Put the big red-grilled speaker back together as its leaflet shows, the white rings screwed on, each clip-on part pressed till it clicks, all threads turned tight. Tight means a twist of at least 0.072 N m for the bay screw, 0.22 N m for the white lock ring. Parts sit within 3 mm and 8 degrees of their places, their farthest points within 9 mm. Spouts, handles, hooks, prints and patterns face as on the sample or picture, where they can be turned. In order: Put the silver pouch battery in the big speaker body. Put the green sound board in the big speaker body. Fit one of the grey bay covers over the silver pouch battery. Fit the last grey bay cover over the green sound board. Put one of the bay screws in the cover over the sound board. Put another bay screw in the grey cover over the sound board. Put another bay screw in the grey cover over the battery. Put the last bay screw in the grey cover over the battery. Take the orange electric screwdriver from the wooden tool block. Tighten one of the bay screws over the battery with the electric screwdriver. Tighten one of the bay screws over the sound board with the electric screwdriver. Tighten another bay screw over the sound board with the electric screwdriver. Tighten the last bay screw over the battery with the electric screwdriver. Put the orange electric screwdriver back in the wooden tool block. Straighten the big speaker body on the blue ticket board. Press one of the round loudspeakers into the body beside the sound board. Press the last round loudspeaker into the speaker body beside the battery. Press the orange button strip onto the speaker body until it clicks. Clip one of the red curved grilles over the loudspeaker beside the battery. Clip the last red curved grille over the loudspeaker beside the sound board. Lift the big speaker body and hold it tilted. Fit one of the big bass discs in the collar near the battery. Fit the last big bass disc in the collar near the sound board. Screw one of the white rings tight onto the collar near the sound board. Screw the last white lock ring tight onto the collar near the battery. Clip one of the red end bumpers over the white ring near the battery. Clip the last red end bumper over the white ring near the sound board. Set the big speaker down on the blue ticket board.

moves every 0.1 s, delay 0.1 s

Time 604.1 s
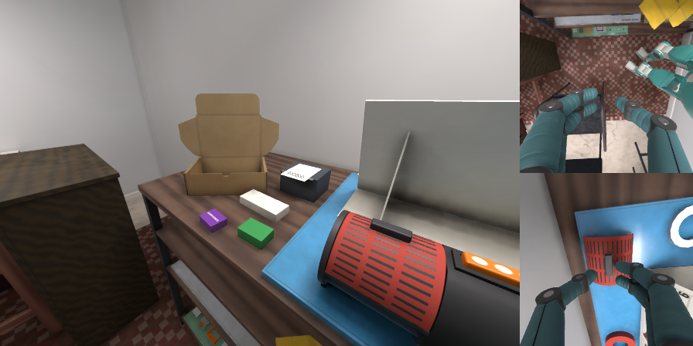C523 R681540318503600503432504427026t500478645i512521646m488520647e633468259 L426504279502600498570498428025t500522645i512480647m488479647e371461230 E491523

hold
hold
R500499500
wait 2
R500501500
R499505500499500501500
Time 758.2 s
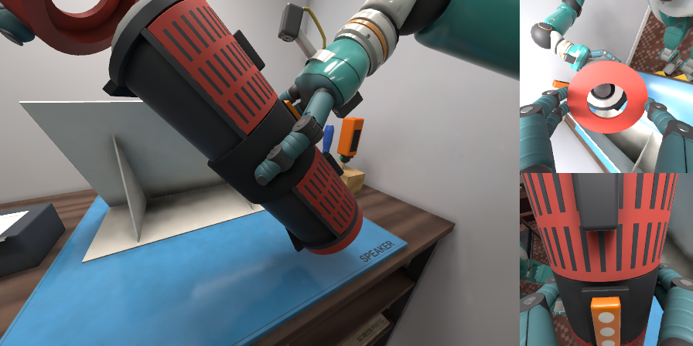C523 R501514306429570488484500599104t500439646i512560647m488560647e604500281 L465477301570570510447561441101t500561646i512443647m488443647e377452239 E491523

R500502500
R500506500500500499500 L500501500
R499511500500500498500 L500505500
R498514500501500498500 L500509500499499500500
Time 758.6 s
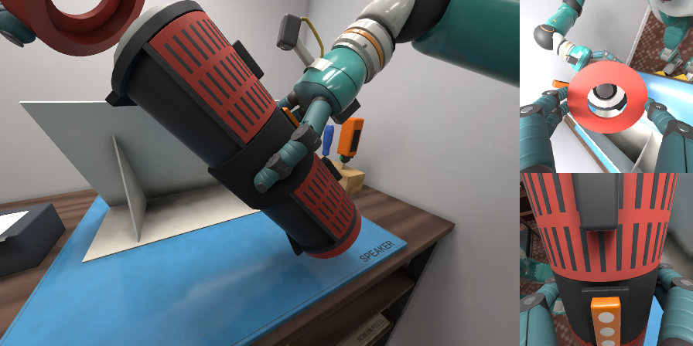C523 R501517306430570488484501599104t500439646i512560647m488560647e604501281 L465477301570570510447561441101t500561646i512443647m488443647e377453239 E491523

R497516500501500498500 L499514500499498500500
R498515500501500498500 L499518500499498500500
R499511501501500498500 L499519500499498499500
R499507500 L500520501498498500500
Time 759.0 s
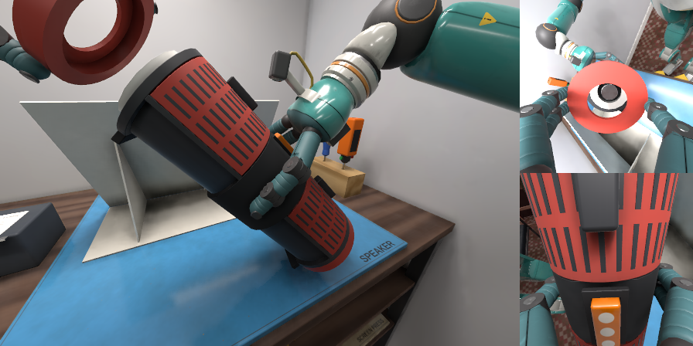C523 R499525307432572489484500599104t500439646i512560647m488560647e603504280 L465485301570570511449560438101t500561646i512443647m488443647e376456238 E491523

R500503500 L503519502499498500500
R501499500500500499500 L506517501
R501497500 L508513500
L507509500
